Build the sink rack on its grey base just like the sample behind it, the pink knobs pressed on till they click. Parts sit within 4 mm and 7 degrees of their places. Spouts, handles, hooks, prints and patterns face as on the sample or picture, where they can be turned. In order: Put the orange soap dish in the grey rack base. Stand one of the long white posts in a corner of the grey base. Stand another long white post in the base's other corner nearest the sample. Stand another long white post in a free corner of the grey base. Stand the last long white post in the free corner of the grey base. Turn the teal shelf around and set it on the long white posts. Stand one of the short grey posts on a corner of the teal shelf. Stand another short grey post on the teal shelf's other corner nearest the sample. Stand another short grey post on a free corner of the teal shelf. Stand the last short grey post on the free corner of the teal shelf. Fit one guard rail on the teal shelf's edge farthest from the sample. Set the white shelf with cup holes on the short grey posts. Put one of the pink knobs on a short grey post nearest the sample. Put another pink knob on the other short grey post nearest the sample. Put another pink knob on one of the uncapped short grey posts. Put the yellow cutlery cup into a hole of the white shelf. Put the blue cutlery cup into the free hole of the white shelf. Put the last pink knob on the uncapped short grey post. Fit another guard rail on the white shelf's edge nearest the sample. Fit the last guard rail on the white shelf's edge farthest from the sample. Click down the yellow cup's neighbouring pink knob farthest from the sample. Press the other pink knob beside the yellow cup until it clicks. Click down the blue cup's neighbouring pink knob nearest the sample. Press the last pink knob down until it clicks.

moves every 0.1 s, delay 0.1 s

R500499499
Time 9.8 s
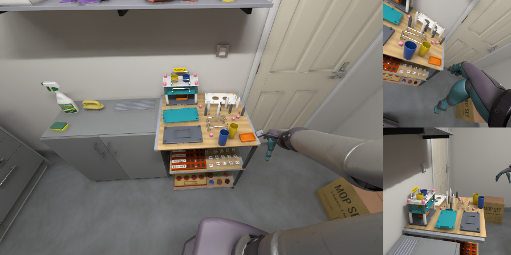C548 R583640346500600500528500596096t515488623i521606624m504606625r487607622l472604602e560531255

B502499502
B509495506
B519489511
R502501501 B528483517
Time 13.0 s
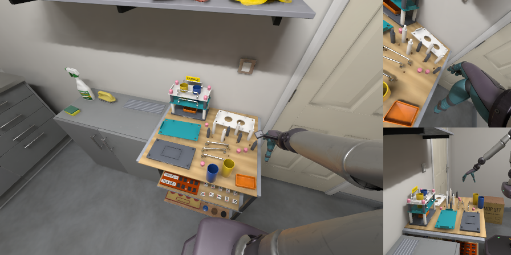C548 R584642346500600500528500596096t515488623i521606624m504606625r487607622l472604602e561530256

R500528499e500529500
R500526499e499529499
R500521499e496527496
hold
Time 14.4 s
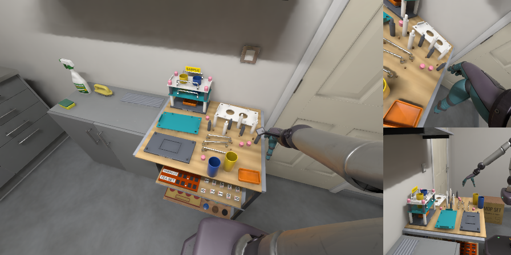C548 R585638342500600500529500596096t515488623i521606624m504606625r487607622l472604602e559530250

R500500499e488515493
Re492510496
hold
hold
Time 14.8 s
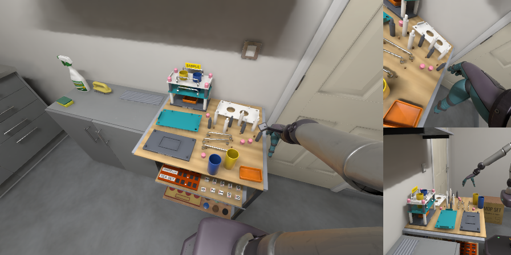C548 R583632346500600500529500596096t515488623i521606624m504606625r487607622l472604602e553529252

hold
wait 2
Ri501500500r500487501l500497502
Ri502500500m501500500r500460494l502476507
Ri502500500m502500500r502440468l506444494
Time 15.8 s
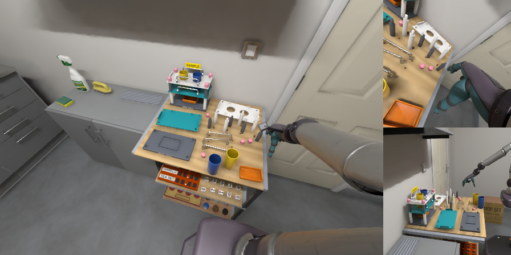C548 R583631346500600500529500596096t515488623i523606624m506606625r490540571l478538568e553529252

Rr500500498
R498500496l501500498
R494501492l500500499
R487509483500499500500
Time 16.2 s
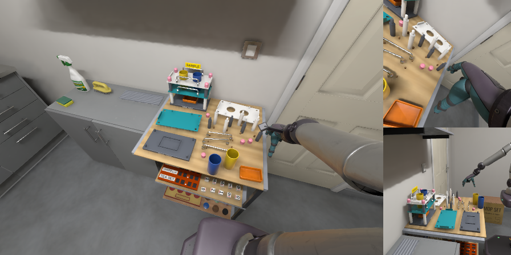C548 R583631346500600500529500596096t515488623i523606624m506606625r490540567l479539560e552529251

R480520475501497500500
R475531468501496500500
R474537466501496500500
R474540466501496500500
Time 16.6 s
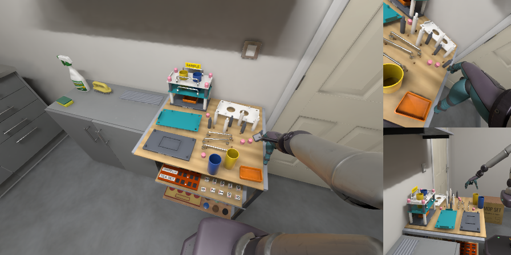C548 R577637339500600501526499597096t515488623i523606624m506606625r490540567l478539560e547528250

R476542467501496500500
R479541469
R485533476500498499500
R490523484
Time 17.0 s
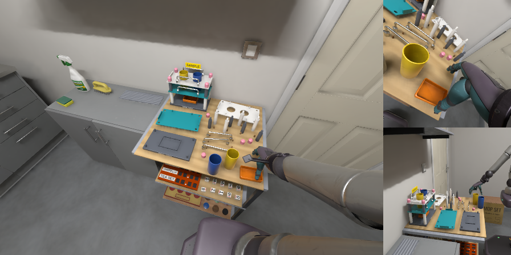C548 R569651329500600502522498597096t515488623i523606624m506606625r490540567l478539560e555529248

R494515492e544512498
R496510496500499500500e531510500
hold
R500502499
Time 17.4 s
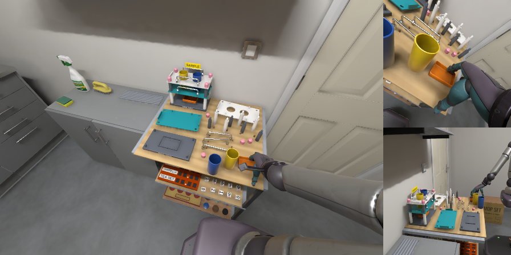C548 R567656327501600502521498598096t515488623i523606624m506606625r490540567l478539560e571533247

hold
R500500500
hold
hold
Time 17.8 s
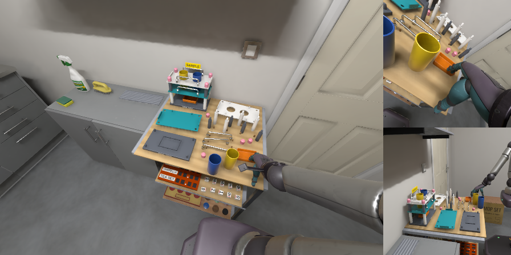C548 R567656327500600502521498598096t515488623i523606624m506606625r490540567l478539560e573533247

R500495502
R501491505
R501488515
R501488526
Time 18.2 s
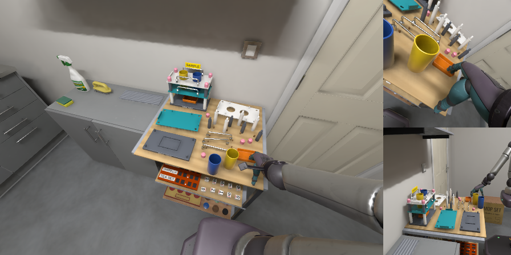C548 R567654328500600502521498598096t515488623i523606624m506606625r490540567l478539560e570533247

R501492535500499500500
R501497537
R501502529
R501506518
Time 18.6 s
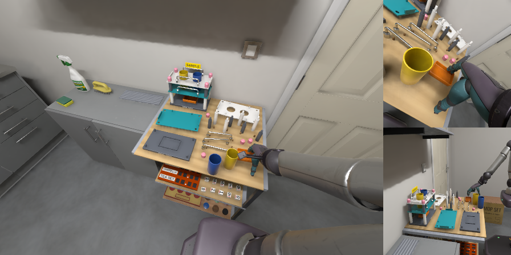C548 R568652338500600501520499598096t515488623i523606624m506606625r490540567l478539560e564531254

R501507508
R500506503501500500500
hold
hold
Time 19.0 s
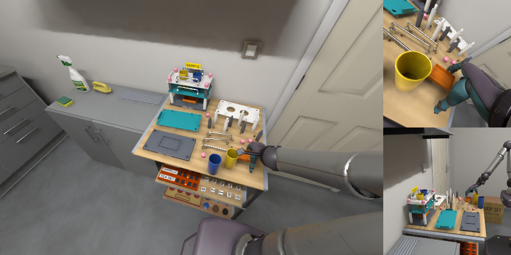C548 R568655341500600501520498598096t515488623i523606624m506606625r490540567l478539560e570533259

hold
R500500499
hold
hold
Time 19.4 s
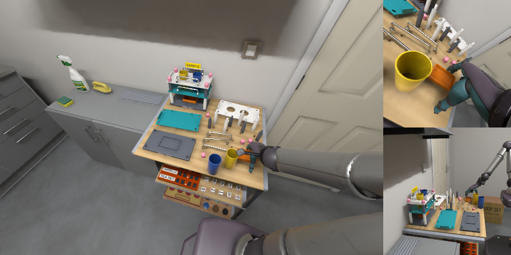C548 R568655341500600502520498598096t515488623i523606624m506606625r490540567l478539560e572534259

R500495500
R500491504500501500500e480493500
R499490513500502500500e482495507
R499494521500503500500
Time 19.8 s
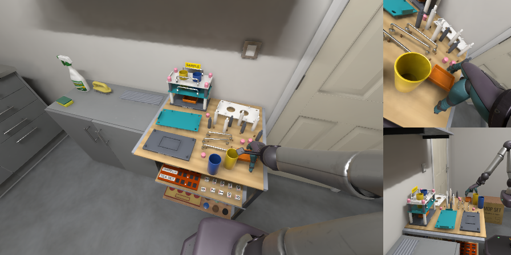C548 R568654342500600502520498598096t515488623i523606624m506606625r490540567l478539560e570533259

R499500520
R500506514
R501507506
R500506503
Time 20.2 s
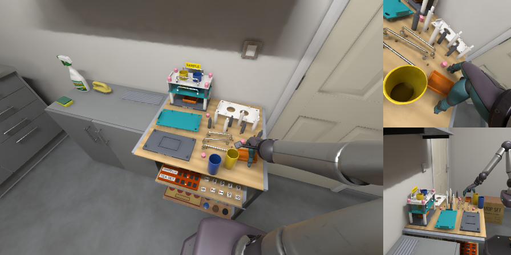C548 R567654347500600502523498597096t515488623i523606624m506606625r490540567l478539560e570534263

hold
R500502500
hold
hold
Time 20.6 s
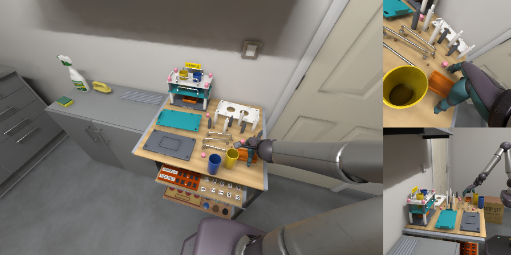C548 R567655348500600502523498597096t515488623i523606624m506606625r490540567l478539560e573535265

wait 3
R500499498
R500499497
hold
hold
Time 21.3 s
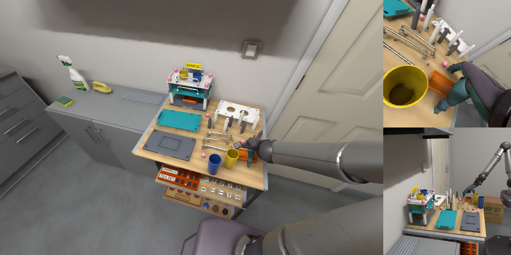C548 R567655348500600502523498597096t515488623i523606624m506606625r490540567l478539560e574535265

hold
hold
R501495499
R504490500
R513489501500499500500
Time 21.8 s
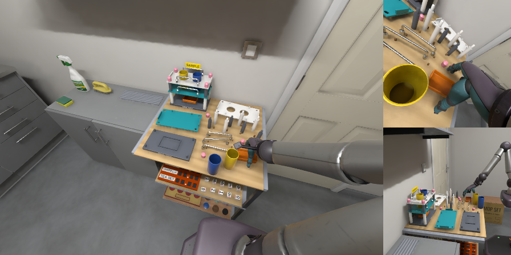C548 R567655347500600502523498597096t515488623i523606624m506606625r490540567l478539560e573535265

R521492503
R520499503
R514504502
R507507500
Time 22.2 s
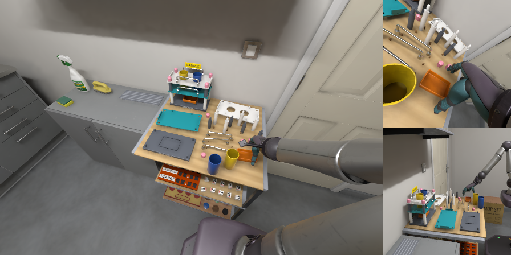C548 R572653348500600502522498598096t515488623i523606624m506606625r490540567l478539560e569533264

R503506499
R501504499
hold
hold
